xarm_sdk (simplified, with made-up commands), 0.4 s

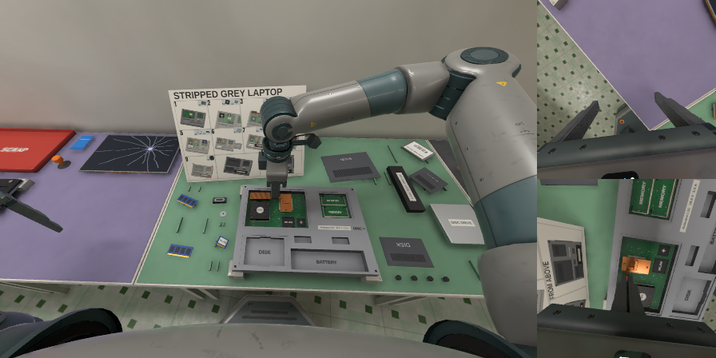R 463 -7 69, 0 0 -100, -100 0 0, 2. L 253 551 125, 0 0 -100, 87 -50 0, 128. Base. Camera 129 5 558, 62 2 -78, 3 -100 0
right.set_servo_cartesian([463.1, -7.2, 69.2, -179.9, 0.1, -90.1])
right.set_gripper_position(12)
left.set_servo_cartesian([252.9, 550.9, 124.7, 179.9, 0.1, 60.0])
left.set_gripper_position(850)
base.move(0.0, 0.0, 0.0)

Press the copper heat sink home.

right.set_servo_cartesian([447.1, -38.1, 64.9, -179.9, 0.1, -90.1])
right.set_gripper_position(0)
left.set_servo_cartesian([252.8, 550.9, 124.6, 179.9, 0.0, 59.9])
